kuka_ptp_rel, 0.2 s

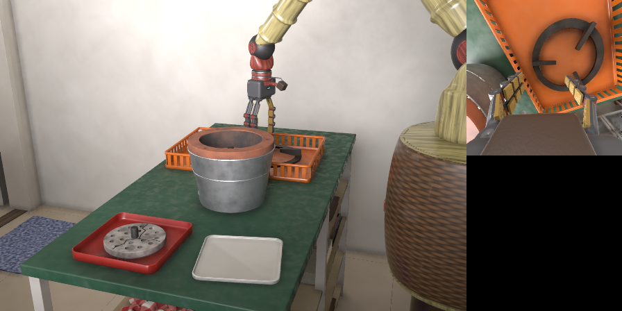R joints 22 42 25 67 0 44 -14, 681 -265 131, 0 0 -100, -14 -99 0, 95. Torso joints 294. Base. Camera -41 1164 611, 47 -82 -33, -87 -50 -2

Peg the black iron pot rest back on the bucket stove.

PTP_REL {A1 -0.19, A2 2.68, A3 -0.40, A4 -2.16, A5 -0.01, A6 -0.10, A7 0.19}
